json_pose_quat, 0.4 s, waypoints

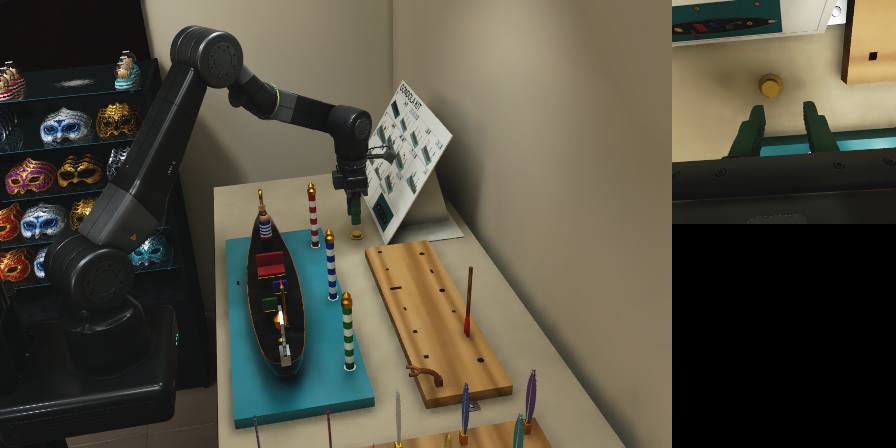R 592 297 72, -1 -1 -100, 0 -100 1, 38. Base. Camera 353 -1007 805, 13 86 -50, 98 -18 -5
{"arm": {"position": [0.592, 0.297, 0.072], "rotation": [0.004, 1.000, -0.001, -0.003], "gripper": 0.038}, "base": [0.000, 0.000, 0.000]}

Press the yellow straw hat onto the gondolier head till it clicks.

{"arm": {"position": [0.601, 0.315, 0.034], "rotation": [0.001, 1.000, -0.002, 0.000]}}
